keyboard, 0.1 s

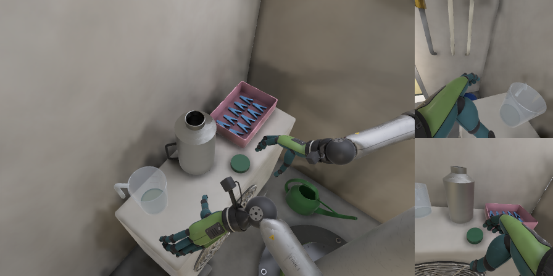R 205 805 438, -51 84 -17, -51 -14 85, 83, tips 15 -2 124, 21 96 125, 4 96 125, -13 96 122, -28 97 106. L -55 757 237, -55 68 49, 67 1 74, 96, tips 15 31 111, 21 -124 112, 4 -125 113, -13 -125 109, -29 -121 88. Camera 908, 1 84 54, 100 -1 0

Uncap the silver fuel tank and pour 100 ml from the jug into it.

esc
